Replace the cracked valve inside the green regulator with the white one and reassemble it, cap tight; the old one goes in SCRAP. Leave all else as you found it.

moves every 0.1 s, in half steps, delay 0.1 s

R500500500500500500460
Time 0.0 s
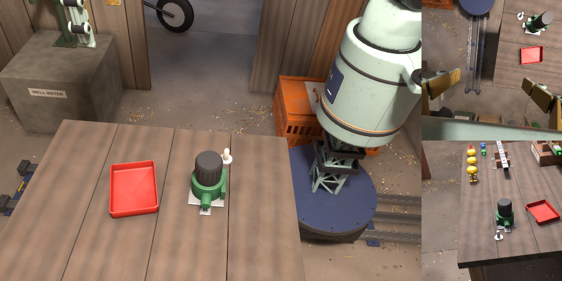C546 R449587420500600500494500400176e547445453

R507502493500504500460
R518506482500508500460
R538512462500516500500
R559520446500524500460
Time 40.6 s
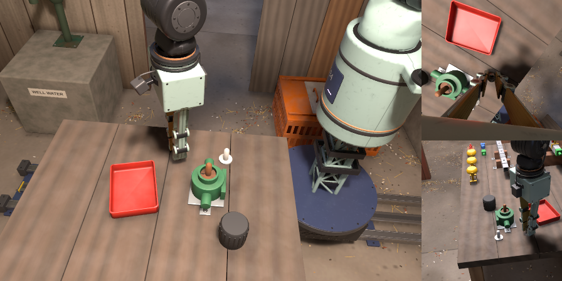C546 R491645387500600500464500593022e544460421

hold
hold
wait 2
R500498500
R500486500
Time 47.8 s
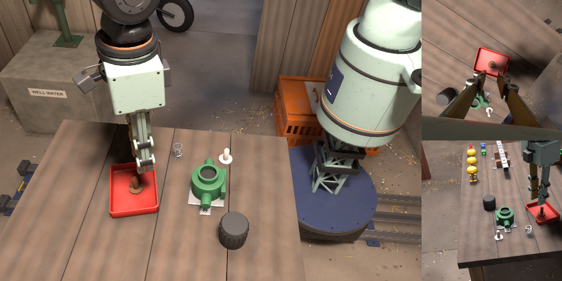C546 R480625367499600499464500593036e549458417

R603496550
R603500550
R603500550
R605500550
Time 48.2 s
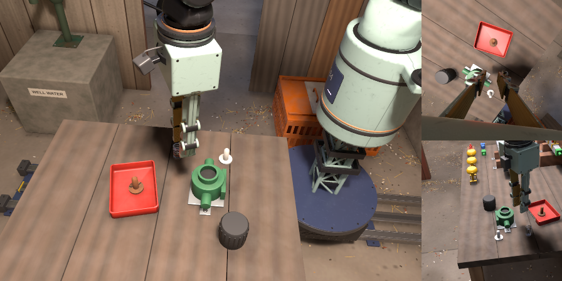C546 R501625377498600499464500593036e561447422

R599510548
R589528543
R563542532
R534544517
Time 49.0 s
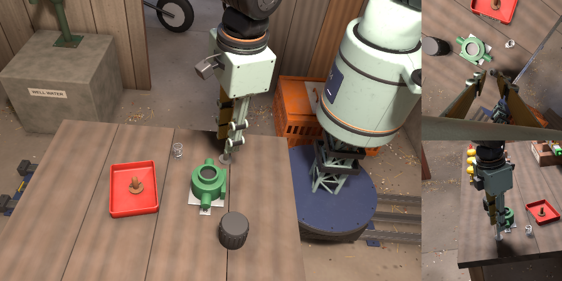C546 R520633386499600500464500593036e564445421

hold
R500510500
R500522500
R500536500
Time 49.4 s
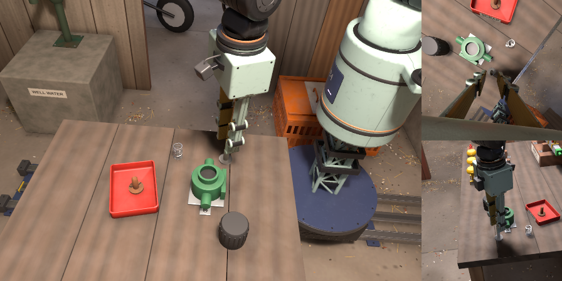C546 R520636386500600500464500593036e563447420

R500542502
R502540502
R500530500
R502514500
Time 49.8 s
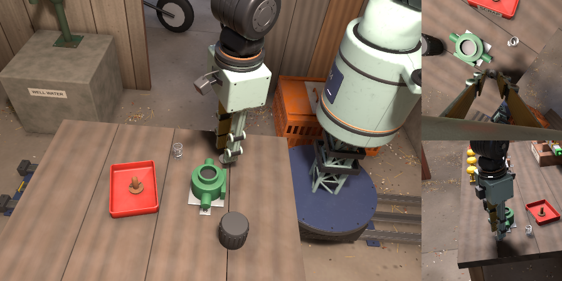C546 R521643386500600500464500593036e559451417

hold
hold
R500500500500500500472
hold
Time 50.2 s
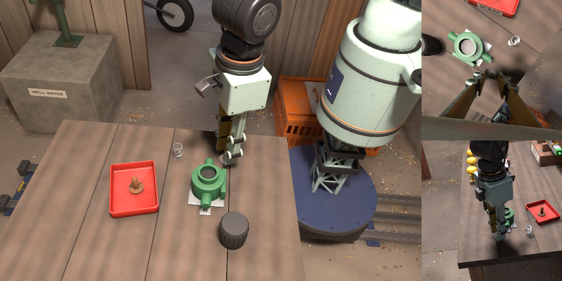C546 R521644386500600500464500593036e558452416

hold
hold
hold
hold
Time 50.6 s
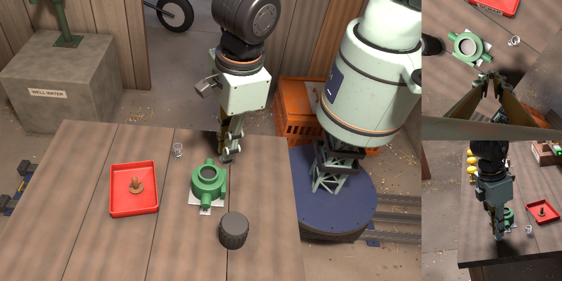C546 R521644386500600500464500593012e558452416

hold
R500500500500500500496
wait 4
R500482500
R498460500
R497430494
R490414481
R477416452
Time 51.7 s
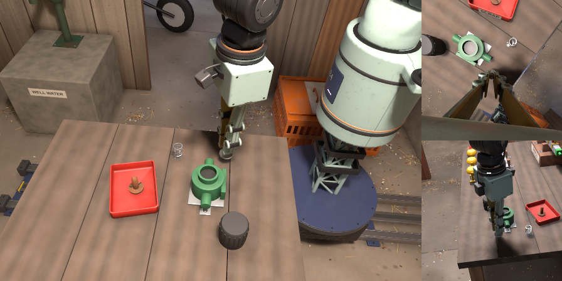C546 R520634385499600500465500593012e565445422

R462436425
R455468408
R455492410
R467516433
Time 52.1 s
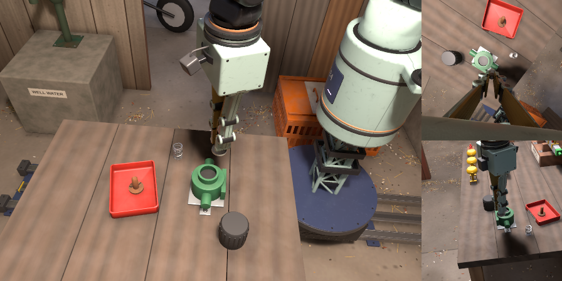C546 R513623371501600502465499594012e566447417

R482528464
R493522489
R498510498
R500502500
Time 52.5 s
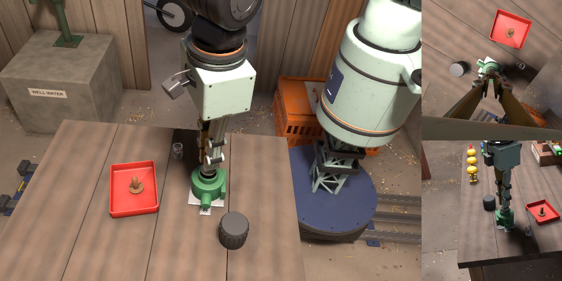C546 R509627364500600501464499593012e564450413

hold
hold
hold
R500502500
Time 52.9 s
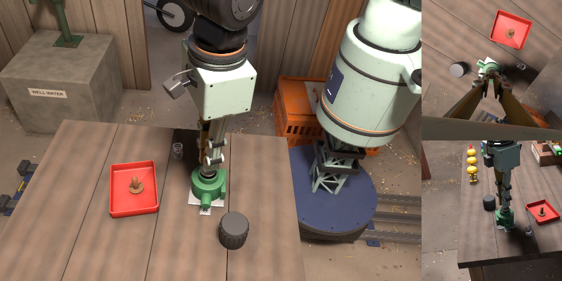C546 R509627364500600500464500593012e564450413

R500506500
R500510500
R500512500
R500512500
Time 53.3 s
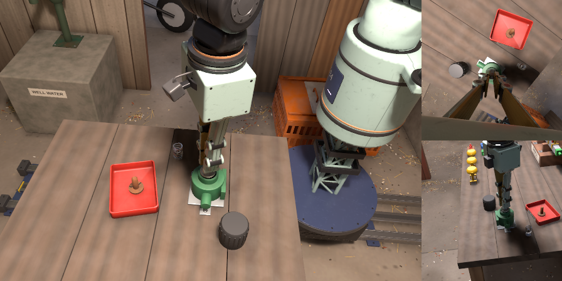C546 R509628364500600500465500593012e563451412

R500510500
R500510500
R500510500
R500508500
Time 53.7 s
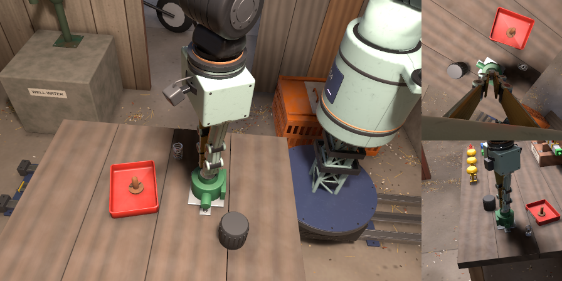C546 R509631364500600500464500593012e562452412

R500504500
hold
hold
R500500500500500500515
hold
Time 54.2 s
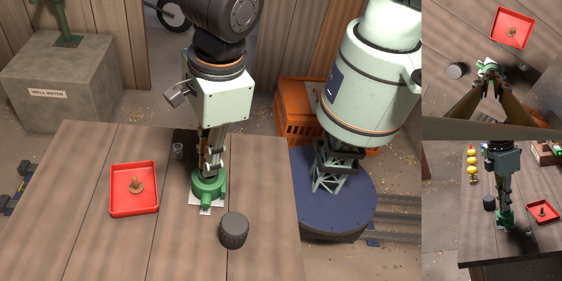C546 R509631364500600500464500593013e562452411

hold
hold
R500494500500500500517
R500482500
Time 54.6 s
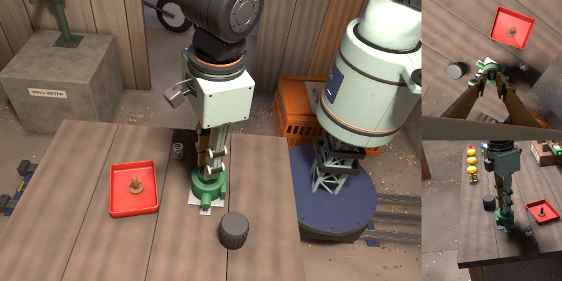C546 R509631364500600500465500593036e562452412

R496462504
R491446511
R477454530
R459484554
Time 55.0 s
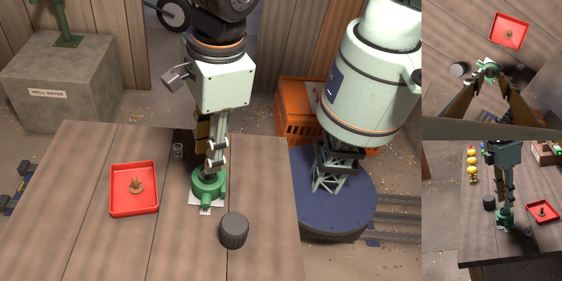C546 R507622366499600500464500593044e565447417

R445516572
R439530576
R445532570500500500500
R452538561
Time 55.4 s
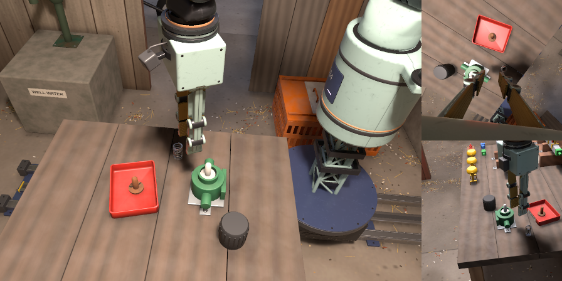C546 R496626381501600499464501593044e556450424

R464540546
R480536526
R493526511
hold
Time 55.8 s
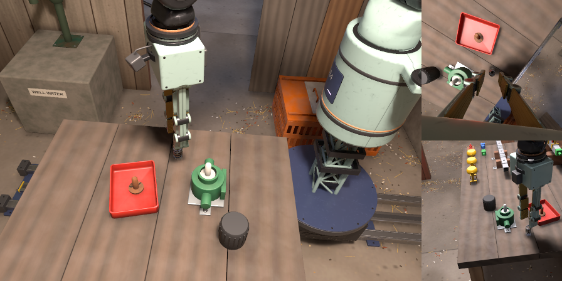C546 R491633387501600499464501593044e549454426

hold
hold
R500512500
R500524500
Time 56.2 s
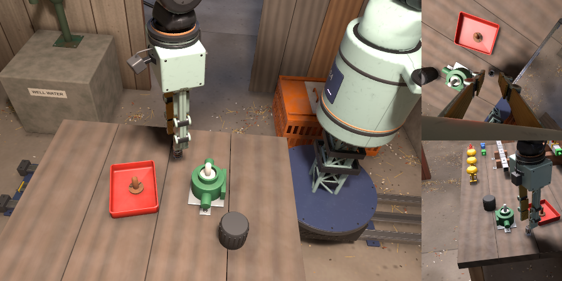C546 R491634387500600500464500593044e549454425

R500540500
R502546500
R500544500
R500532500
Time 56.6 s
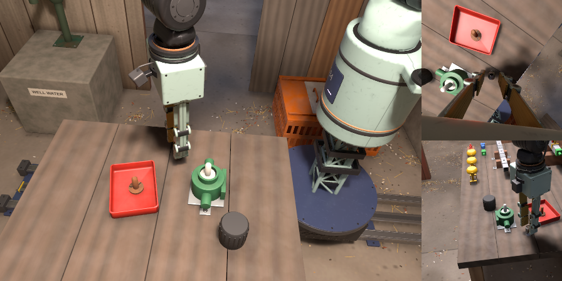C546 R491643387500600500464500593044e545459422

R500516500
hold
hold
R500500500500500500473
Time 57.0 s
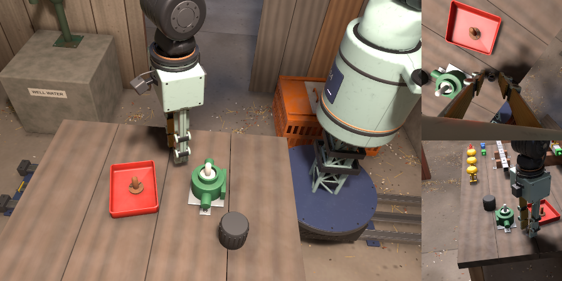C546 R491645387500600500464500593044e544460421

hold
hold
hold
hold
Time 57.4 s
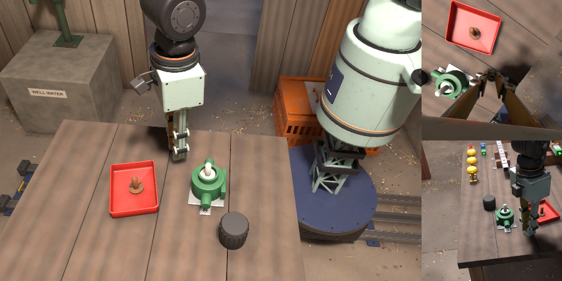C546 R491645387500600500464500593022e544460421

hold
hold
R500500500500500500495
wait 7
R500482500
R500462500
R502430500
R502410496
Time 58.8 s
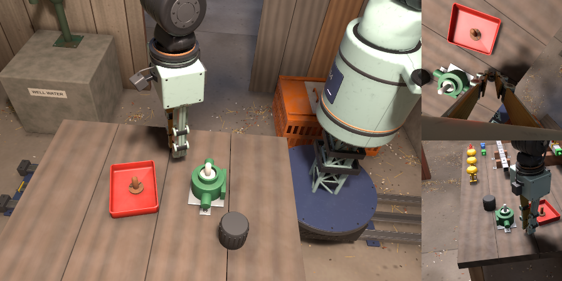C546 R491640387500600500464500593022e548456424

R514396483
R527402465
R546430439
R560460420
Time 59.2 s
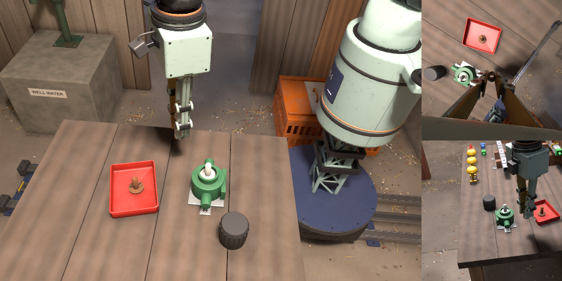C546 R495620383499600500464500593022e560445426

R568486411
R564500417
R545516443
R523528470
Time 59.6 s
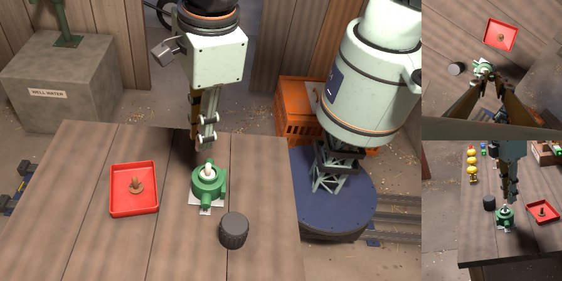C546 R508617366499600501464498593022e568445417

R507524489
hold
hold
hold
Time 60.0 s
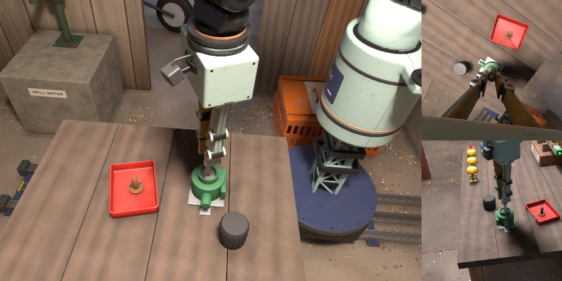C546 R509620364500600500464500593022e567447416

R500510500
R500522500
R500534500
R500538500
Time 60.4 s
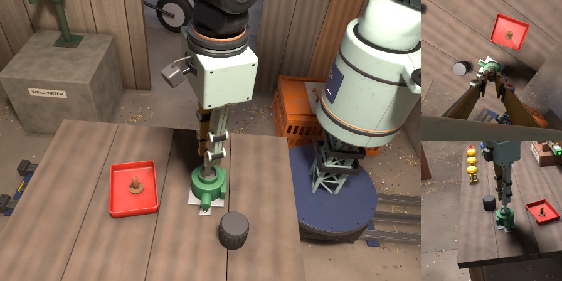C546 R509623364500600500464500593022e565449414

R500536500
R500532500
R500518500
hold
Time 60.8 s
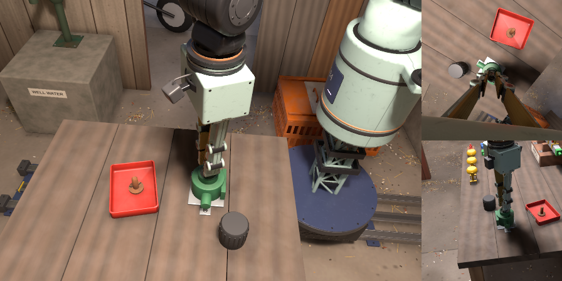C546 R509630364500600500464500593022e562452412

R500500500
hold
hold
hold
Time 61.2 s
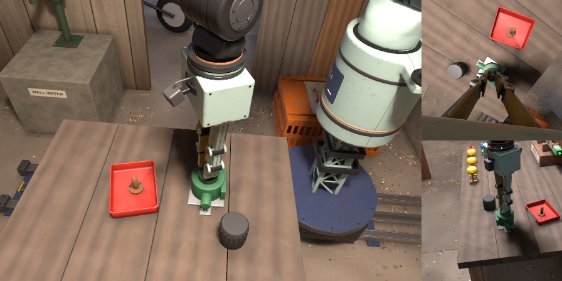C546 R509631364500600500464500593022e562452412

R500500500500500500516
hold
hold
hold
hold
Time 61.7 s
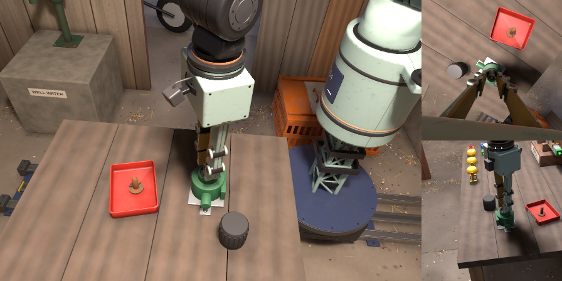C546 R509631364500600500464500593038e562452412

hold
R500492500500500500540
R500480500
R502460496
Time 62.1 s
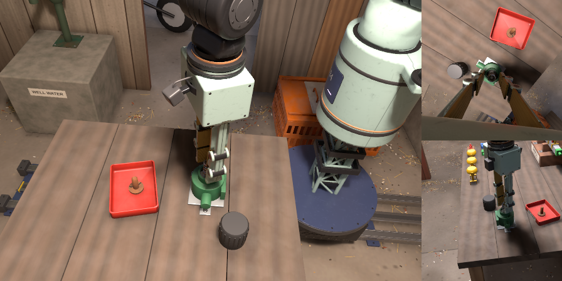C546 R509629364500600500464500593061e563451413

R505442487
R515448466
R530476439
R540508416
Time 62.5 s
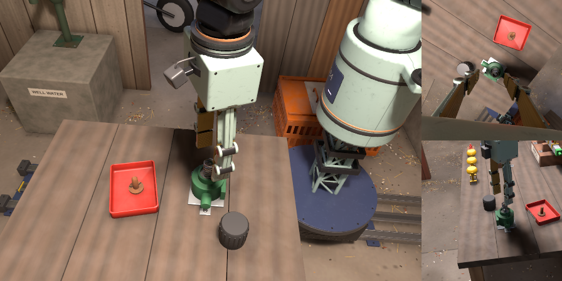C546 R512620357500600500464500593078e569447413

R543520407
R542524413
R538532422
R529536443
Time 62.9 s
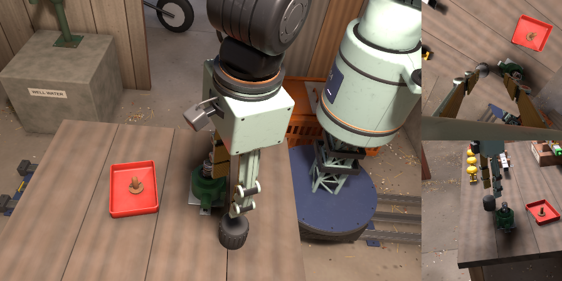C546 R521624340500600501464499593078e572453400

R515536466
R505526487
hold
R500502500
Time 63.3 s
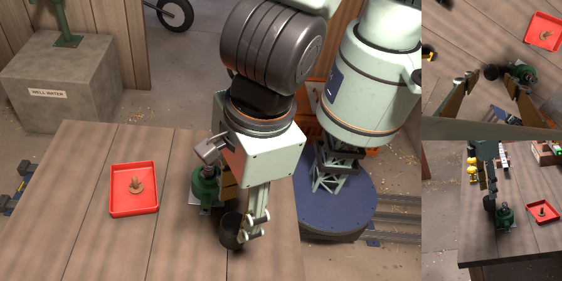C546 R523630335500600501464499593078e571457396

hold
hold
R500514500
R500528500
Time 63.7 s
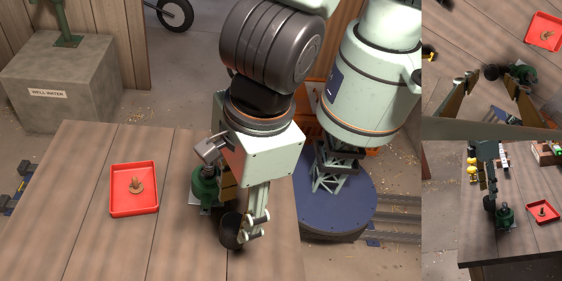C546 R523630335500600500464500593078e571457396

R500546500
R500552502
R500548500
R502538500
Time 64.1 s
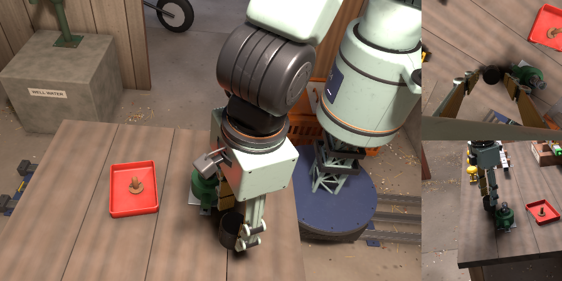C546 R523640335501600500464500593078e568462392

R502520500
hold
hold
R500498500500500500465
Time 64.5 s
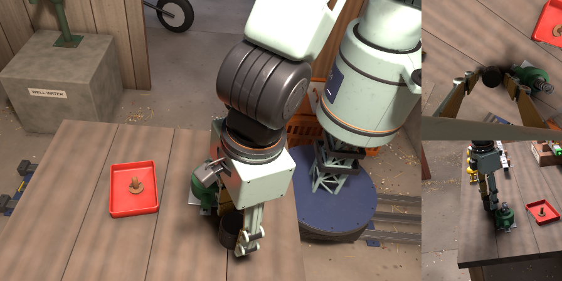C546 R523643335500600500464500593078e567464391

hold
hold
hold
hold
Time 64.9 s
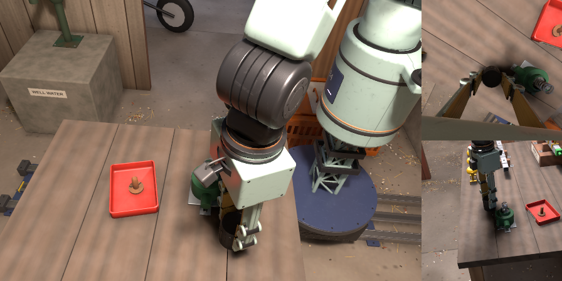C546 R523643335500600500464500593056e567464391

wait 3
R500486500
R500466500
R500436500
R498414502
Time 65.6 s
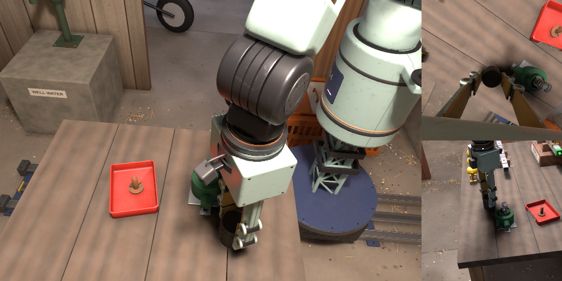C546 R523638335500600500464500593056e569460394

R495400511500500500500
R488400523
R477420551
R465444576
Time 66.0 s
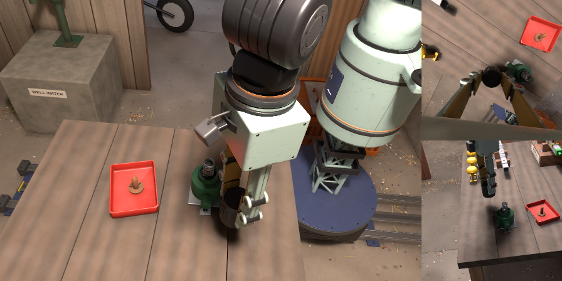C546 R521618338499600499464501593056e575449405

R455470595
R453488597
R460512586
R468530567
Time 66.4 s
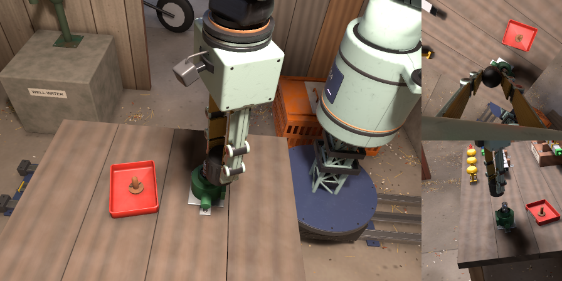C546 R513613357500600498464502593056e571444417

R482544538
R493548515
R500548500
R502540498
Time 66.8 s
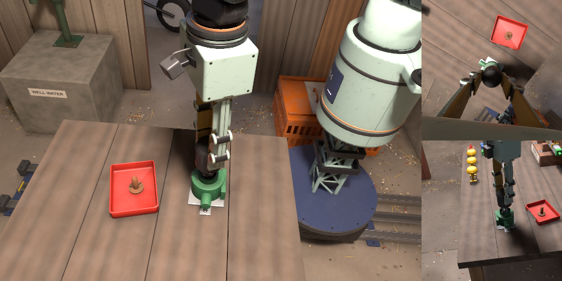C546 R509621364501600500464501593056e566448415

R500522500
hold
hold
hold
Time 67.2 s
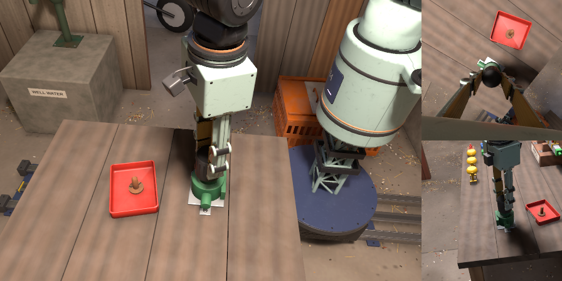C546 R510625364500600500464500593056e565449414

hold
R500504500
R500508500
R500510500
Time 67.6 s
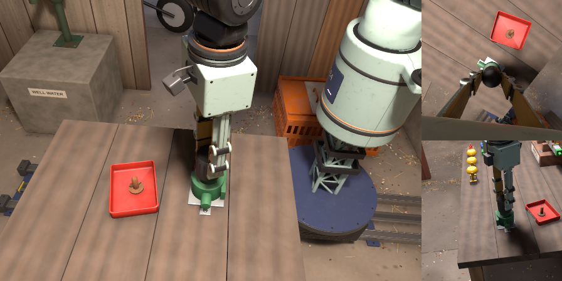C546 R510626364500600500464500593056e564449414

R500508498
R500508498
R500508500
hold
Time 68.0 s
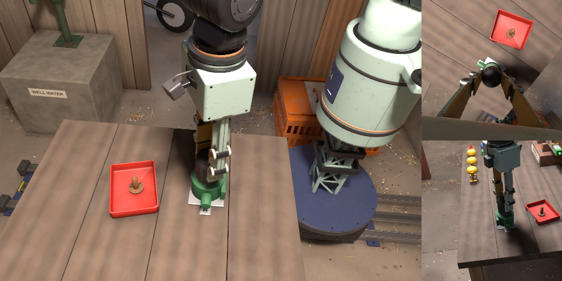C546 R510628364500600500464500593056e563450413

R500500500
hold
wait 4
R500500500500516500500
R500500500500534500500
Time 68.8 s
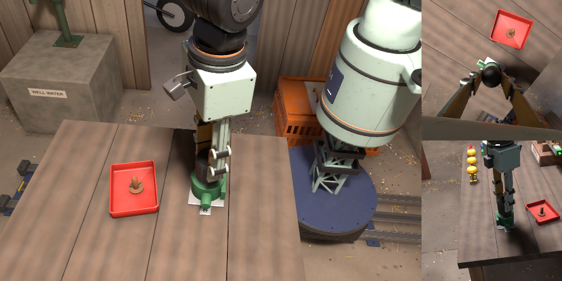C546 R510628364500600500468500595056e563450413

R500502498500558500500
R500502498500574500500
R500502498500582500500
R500502498500584500500
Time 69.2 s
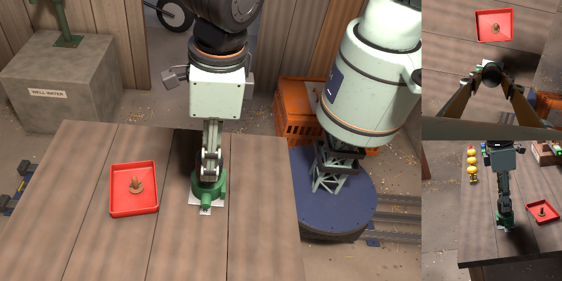C546 R510628364500600500515500599056e563450413

R500502498500586500500
R500502498500586500500
R500502498500586500500
R500502498500586500500
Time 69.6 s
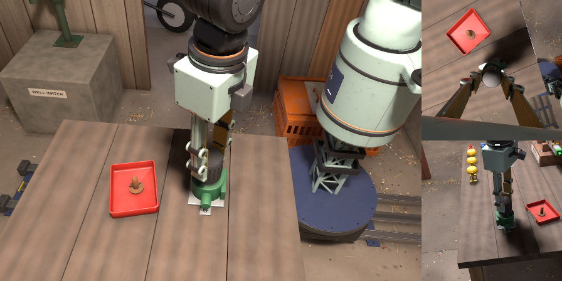C546 R510628364500600500570500572056e563450413

R498502498500586500500
R498502498500584500500
R498502500500584500500
R500502498500586500500
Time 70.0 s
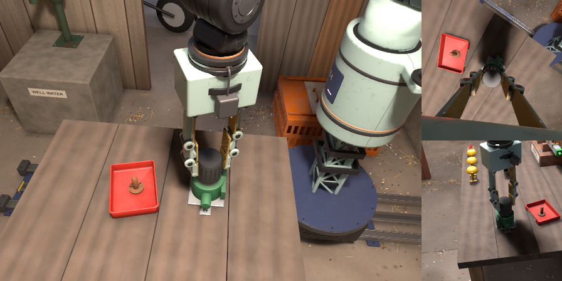C546 R509628363500600500598500519056e563451413

R500502500500586500500
R500502500500586500500
R498502500500586500500
R498502500500586500500
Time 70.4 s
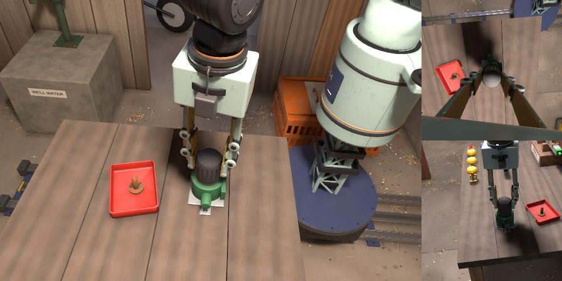C546 R509628363500600501591500458056e563451412

R498502500500584500500
R500502500500584500500
R500502500500584500500
R500502500500586500500
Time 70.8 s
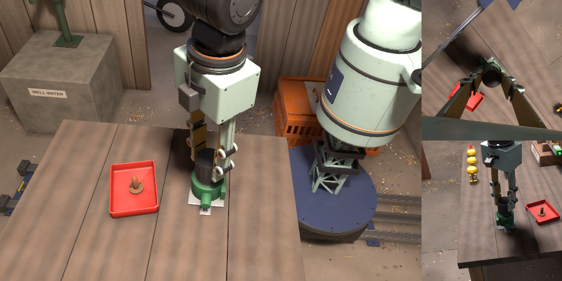C546 R509628364500600500551500414056e563451413

R498502500500586500500
R498502500500586500500
R500502500500586500500
R500502500500586502500
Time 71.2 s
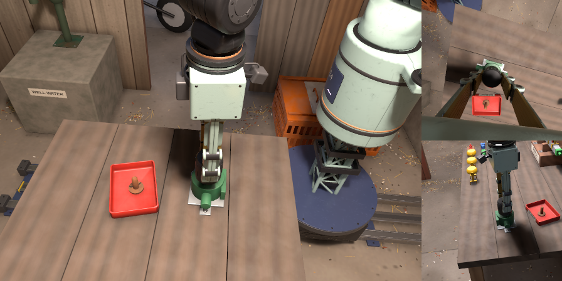C546 R509628364501600500492500400056e563451413

R500502500500584502500
R500502500500586500500
R500502500498586498500
R500502500498586500500
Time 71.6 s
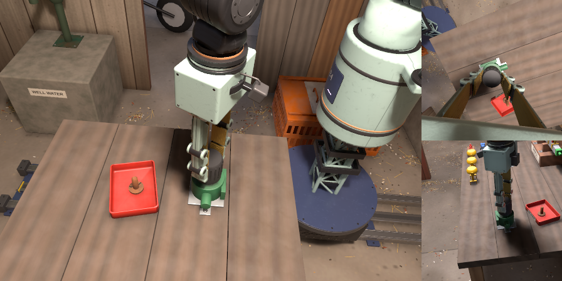C546 R509628364500600500436500423056e563451413

R500502500500584500500
R500502500500584500500
R500502500500586500500
R500502500500586500500
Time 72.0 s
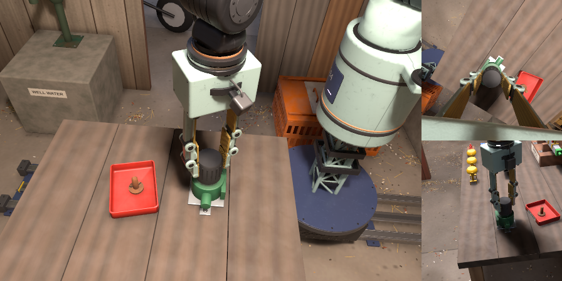C546 R509628364500600500404500474056e563451413

R500502500500586500500
R500502500500586500500
R500502500500584500500
R500502500500584500500
